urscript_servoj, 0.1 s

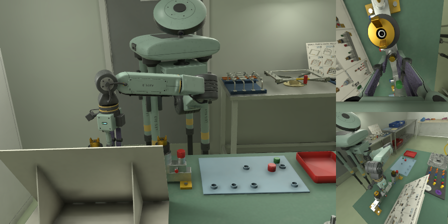R joints 1 114 83 84 66 99 32, 590 -394 973, -1 0 -100, -86 51 0, 23. Torso joints 578. Base. Camera 1548 -450 1425, -92 24 -32, 27 96 -5
servoj([0.0198, 1.9947, 1.4444, 1.4694, 1.1511, 1.7270, 0.5526])
rq_move(205)
set_torso([0.578])
set_base([0.000, 0.000, 0.0000])

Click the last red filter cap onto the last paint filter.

servoj([0.0262, 2.0171, 1.4280, 1.4382, 1.1344, 1.7556, 0.5645])
